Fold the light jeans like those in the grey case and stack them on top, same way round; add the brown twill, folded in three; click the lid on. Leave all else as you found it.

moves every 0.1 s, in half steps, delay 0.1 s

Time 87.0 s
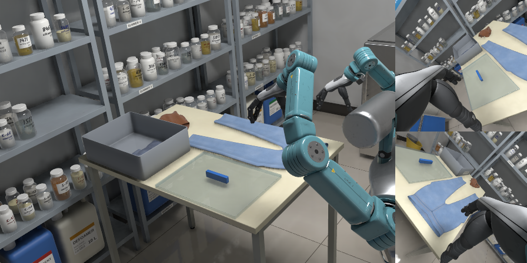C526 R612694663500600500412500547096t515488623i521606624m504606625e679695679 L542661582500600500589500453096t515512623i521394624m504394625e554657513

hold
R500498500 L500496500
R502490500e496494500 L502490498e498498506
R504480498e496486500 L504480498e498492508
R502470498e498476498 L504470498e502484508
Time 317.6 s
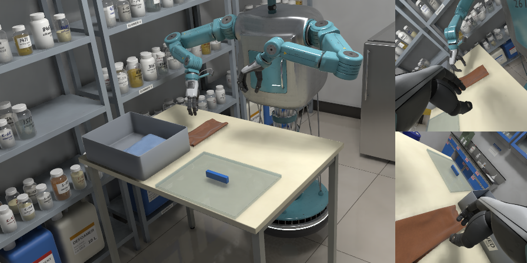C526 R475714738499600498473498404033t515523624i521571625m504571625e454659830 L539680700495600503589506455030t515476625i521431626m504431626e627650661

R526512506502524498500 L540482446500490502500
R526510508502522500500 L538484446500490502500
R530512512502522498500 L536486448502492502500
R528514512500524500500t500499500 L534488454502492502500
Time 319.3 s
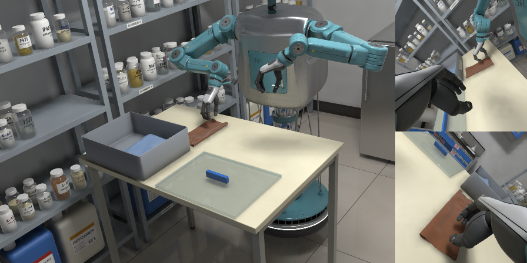C526 R492726747500600500435500424035t515522624i521572625m504571626e459676821 L553675682492600503594509466030t515476625i521431626m504431626e647647666

R506504506
R508508508496500504500
R510512508494500504500
R512516508494500506500
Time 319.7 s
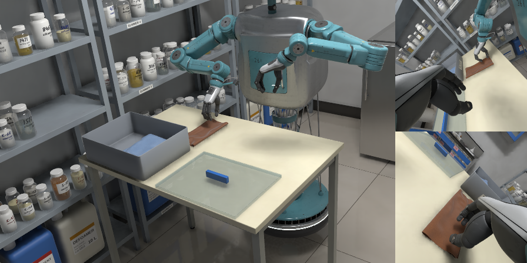C526 R494728748498600497435497424035t515522624i521572625m504571626e460677821 L552675682492600503594509466030t515476625i521431626m504431626e647647666

R514518512494500506500
R516520514496500504500
R514520514496500502500
R510520512498500502500e506506506
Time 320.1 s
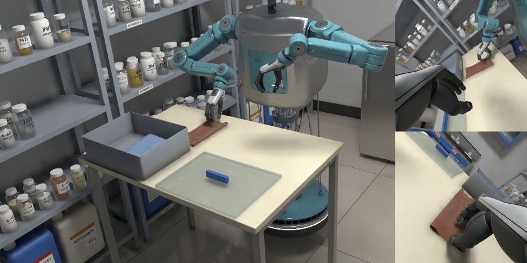C526 R497732750495600493436491424035t515522624i521572625m504571626e463681824 L553675682492600503594509466030t515476625i521431626m504431626e647647666

R508522510e504504504
R504522504e504504502
R502520502
R502516502
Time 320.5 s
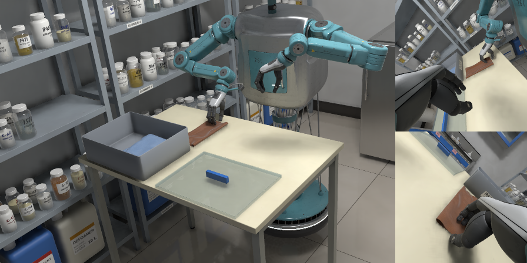C526 R498736752494600493436491424035t515522624i521572625m504571626e463682824 L553675682492600503594509466030t515476625i521431626m504431626e647647666

R500512502500500500500t501500500
R498514500
hold
hold
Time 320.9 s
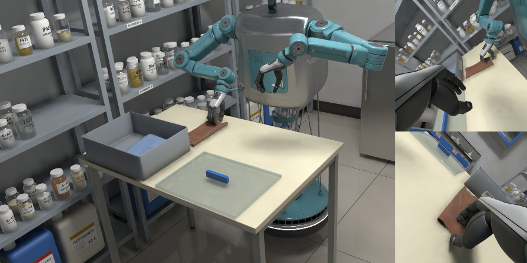C526 R498736752495600493436491424034t514522624i521572625m504571626e464682825 L553675682492600503594509466030t515476625i521431626m504431626e647647666

R498512502
R498508502502500500500t502501501i500498500m500498500
R498508500t501502500
Rt501507499i499495499m501497499
R496508498498502502500t502515497i499490498m501494498
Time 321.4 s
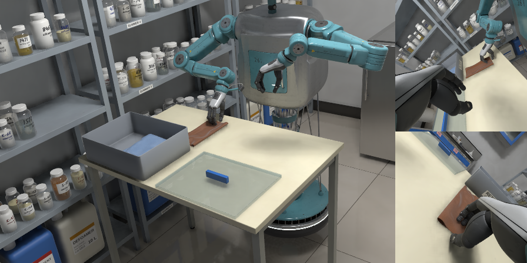C526 R498736752496600494436493424032t514523624i521570625m504570625e463682824 L553675682492600503594509466030t515476625i521431626m504431626e647647666

Rt502517496i499490497
R494506496498500504500t502521493i500487496m500492497
Rt502518493i500488496m500492498
R498502498498500502500t501512496i500491498
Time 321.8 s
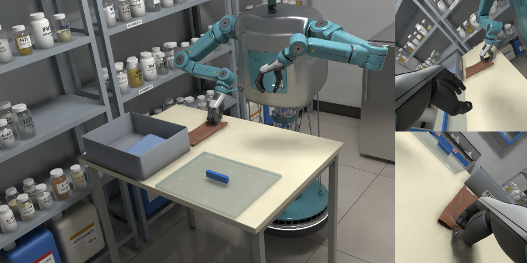C526 R497737751494600493436491424007t516539620i520559622m505564623e464682824 L552675681492600503594509466030t515476625i521431626m504431626e647647666

R498500498496500502500t501509497i500492498m500496500
R498500496m500497500
R496502496498500502500t501512496i499489497m500496500
R496502496496500504500t501514495i499488496m500495499
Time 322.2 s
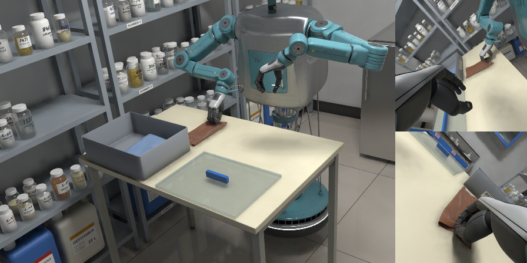C526 R497737751493599491436489424000t517544620i521557623m504557622e464683824 L553675682492600503594509466030t515476625i521431626m504431626e647647666

R496502496494500506500t501515494i499486495m500494499
R496502496492500506500t502517492i499485494m500494498
R496502496492500506500m500494498
Ri500484494
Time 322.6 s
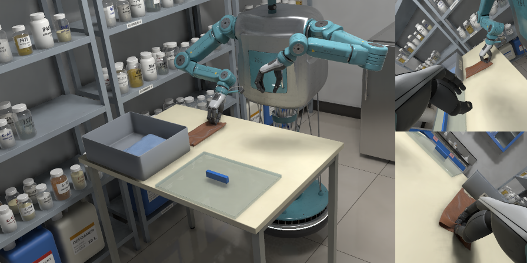C526 R496737750490599487436483425000t516544620i520557624m504555623e464683825 L553675682492600503594509466030t515476625i521431626m504431626e647647666

Rt502518492
Rm501494498
Rt502518492i498484493
hold
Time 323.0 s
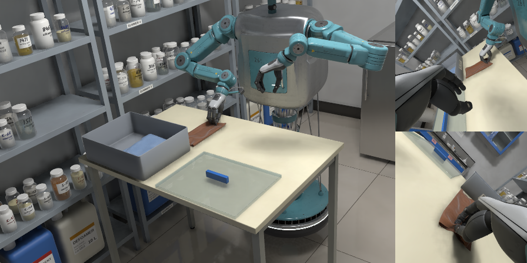C526 R496737749488598485437481425000t517545621i522556624m504553623e465683825 L553675682492600503594509466030t515476625i521431626m504431626e647647666

Rt502518492i498483493m500494498
hold
hold
Rt503520491i500482492m500493497
hold
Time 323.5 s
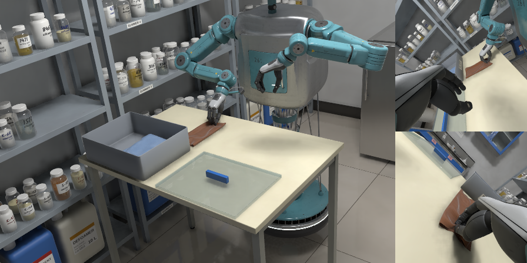C526 R496737749488598485437481425000t516545621i520556625m504553623e465683825 L553675682492600503594509466030t515476625i521431626m504431626e647647666

R498500500
R498496498
R498492496t500520490i493483493
R498486496m501495498
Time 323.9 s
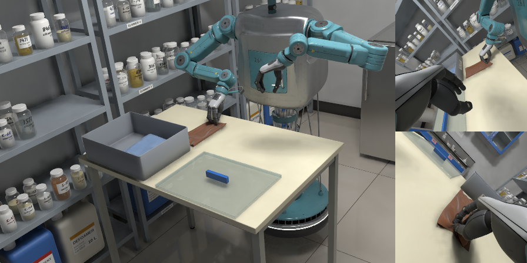C526 R496736749488598485437481425000t518546621i526555625m504550623e464683825 L553675682492600503594509466030t515476625i521431626m504431626e647647666

R496484496
R496484496t502520490i496481492
R496484496m501494498
R496486496
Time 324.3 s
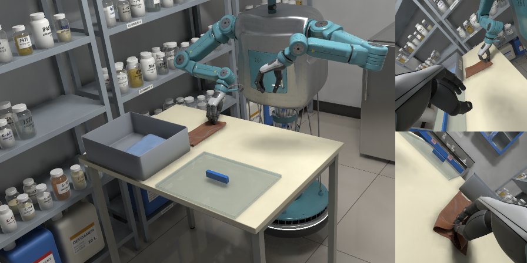C526 R495732748488598485437481425000t518545622i528553625m505551623e464682825 L553675682492600503594509466030t515476625i521431626m504431626e647647666

R498490498t501522490i491485493m500493497
hold
R500498500i493483492
Rt503522489i500480491
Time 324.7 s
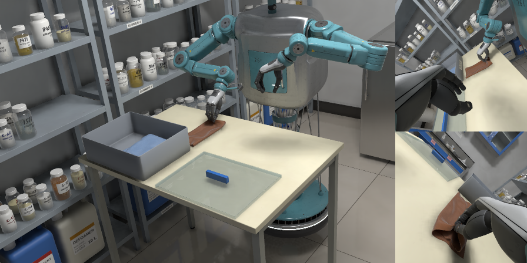C526 R495731748488598485437481425000t515546622i518556626m504551624e463682825 L553675682492600503594509466030t515476625i521431626m504431626e647647666

Rm501492496
Ri501479490
hold
R500502500
R500506502500500502500
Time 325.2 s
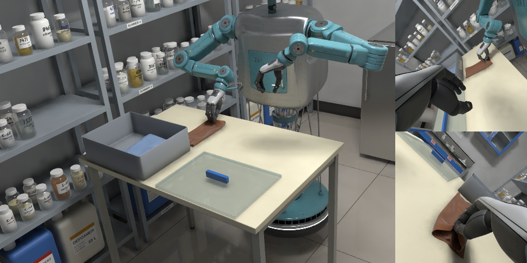C526 R495731748488598485437481425000t516546622i521556626m504551624e463682825 L553675682492600503594509466030t515476625i521431626m504431626e647647666

R502510502
R504512504
R504512504498500500500e500502500
R504514504e500502500
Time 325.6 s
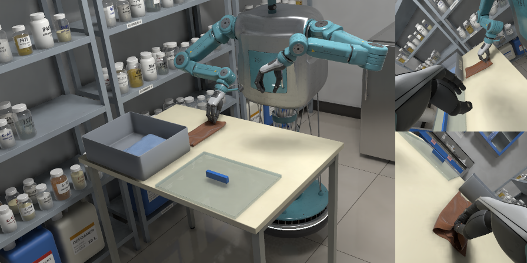C526 R495733748487598485437480425000t517546622i521556626m504551624e464683825 L553675682492600503594509466030t515476625i521431626m504431626e647647666

R502514504498500502500
R504512504
R504510504
R502508502
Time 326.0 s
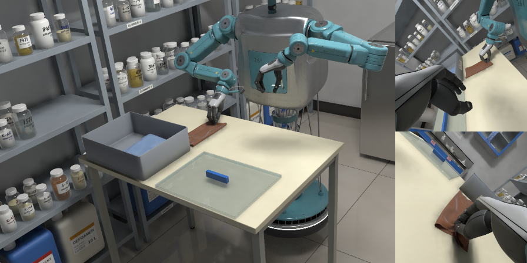C526 R496736749486598484437479425000t517546622i521556626m504551624e464683825 L553675682492600503594509466030t515476625i521431626m504431626e647647666

R502504502506500494500t501514493i499485493m501496498
R504502504510500490500t499502499i500493497m501501500
R504500504510500492500t499487502i500505499m500511501
R504500504506500496500t498490502i500501499m500506501
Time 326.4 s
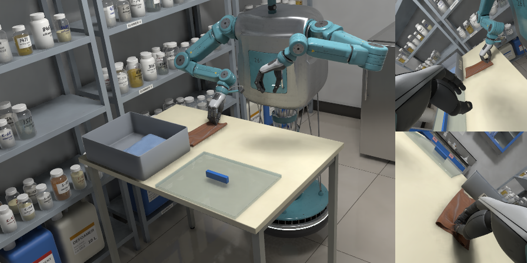C526 R497736750491599489436486425000t517544622i522557626m504553624e464683825 L553675682492600503594509466030t515476625i521431626m504431626e647647666

R502500502504500496500t498484502i499506499m500511501
R502502504504500496500i500503501m500503501
R502502504t499483501i500508500m500507500
R504504504504500498500t499487502i500503501m500502500
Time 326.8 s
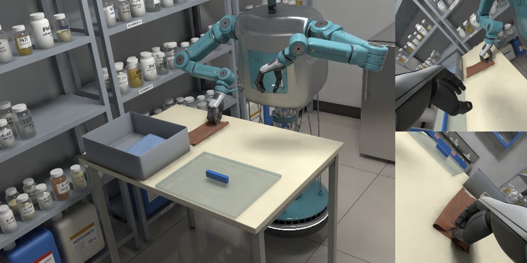C526 R497736751493599491436489424013t515533624i521562625m504562626e464682825 L553675682492600503594509466030t515476625i521431626m504431626e647647666

R504504504t500484501i500507500m500507500
R502504504t500488501i500503500m500503500
Rt501487500i500504500m500504500
R500506504m500502500
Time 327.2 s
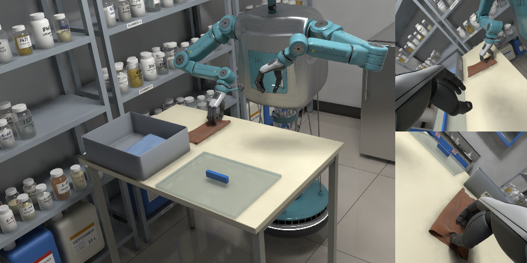C526 R498736751494600492436490424031t514521624i521568625m504568625e464682824 L553675682492600503594509466030t515476625i521431626m504431626e647647666

R500502502502502498500t501493500m500502500
R500498500502504498500i500502500m500502500
R498488494500510500500
R496478490500514500500t500499501i500502500m500502500
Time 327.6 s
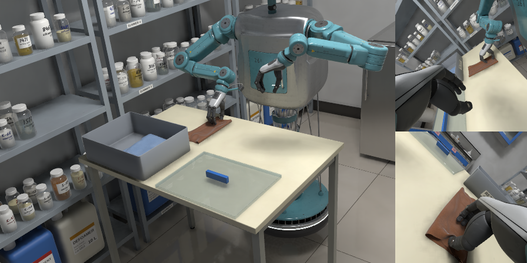C526 R498735751495600494434492425039t515515624i521570626m504570625e464683824 L552675682492600503594509466030t515476625i521431626m504431626e647647666

R498476488502518498500t500505501
R498478488502524498500t500506500i500502500m500503500e506514462
R502484490500528500500i500502500m500502500e512522456
R504490490500528502500t500501500i500503500m500503500
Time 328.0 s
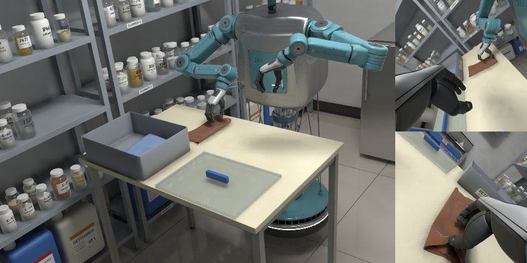C526 R497731749495600495423493436038t515519625i521572626m504572626e465685818 L552675682492600503594509466030t515476625i521431626m504431626e647647666

R506494492500526500500
R510494488498520500500m500501500e540544484
R510496488498518500500i500501500m500501500e586582521
R510496488498518500500t500499500e646614543
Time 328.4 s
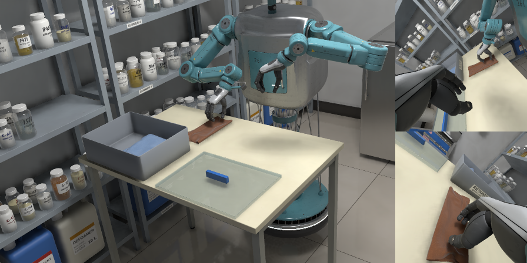C526 R499729746494600495413493452040t515519625i521574626m504574626e475697813 L552675681492600503594509466030t515476625i521431626m504431626e647647666

R502502498502522500500e668602543
R498504504504524502500i500501500m500501500e638566519
R502502498502526504500t500499500m500501500e616542495
R508500490500528502500i500501500e610532479
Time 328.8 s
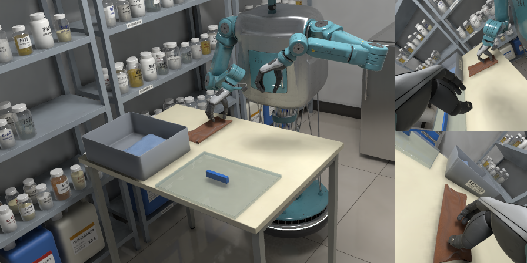C526 R500729746494600497407494465042t515518625i521575626m504575626e499711819 L553675682492600503594509466030t515476625i521431626m504431626e647647666

R512498490500528502500t500498500i500502500m500501500e600520473
R512498492500526502500t500499500i500501500e582512471
R508500492500522502500t500499500i500501500m500501500e562506474 L500500500
R506500492500516500500e546502478
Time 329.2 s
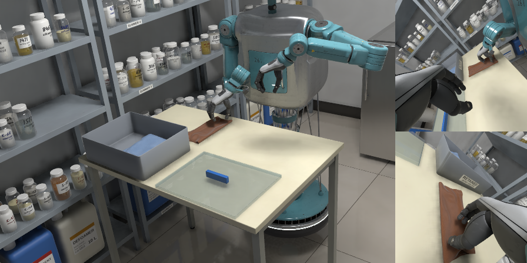C526 R502729744493600499402493484044t515517625i521577626m504576626e520716814 L553675682492600503594509466030t515476625i521431626m504431626e647647666

R506500494500510500500e530500486
R504500496500508500500e518500492
hold
hold
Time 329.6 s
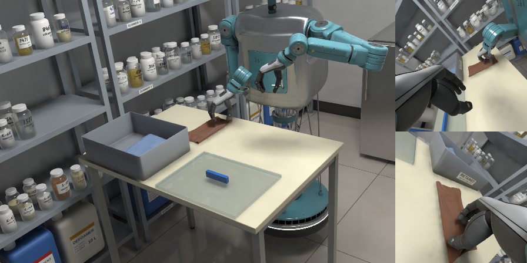C526 R503729743493600499401493492045t515517625i521577626m504577626e528716810 L553675682492600503594509466030t515476625i521431626m504431626e647647666

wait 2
R498500502 B500501500
R494500506 B500503500
R492500508 B500506500
R490500508 B500508500
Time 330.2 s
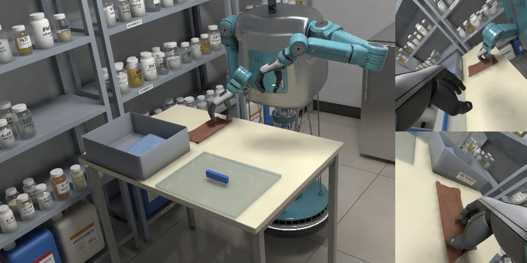C526 R502729743493600499401493492045t515517625i521577626m504577626e528716810 L553675681492600503594509466030t515476625i521431626m504431626e648647665

R486500510 B500509500
R484500514 B500510500
R482500516 B500511500
R480500516 B500512500
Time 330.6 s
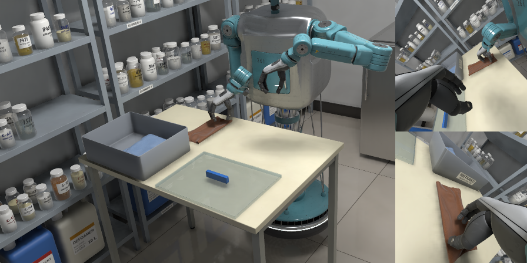C526 R503729743493600499401493492045t515517625i521577626m504577626e529716810 L556675679492600503594509466030t515476625i521431626m504431626e651647663

R478500518 B500514500
R478500520 B500515500
R476500520 B500515500
R476500522 B500515500
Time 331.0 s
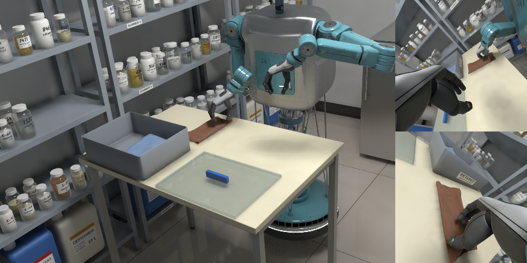C526 R503729743493600499401493492045t515517625i521577626m504577626e532716810 L561675675492600503594509466030t515476625i521431626m504431626e655647659

R474500522 B500516500
R476500522e480496524 B500516500
R476500520 B500516500
R474500520 B500515500
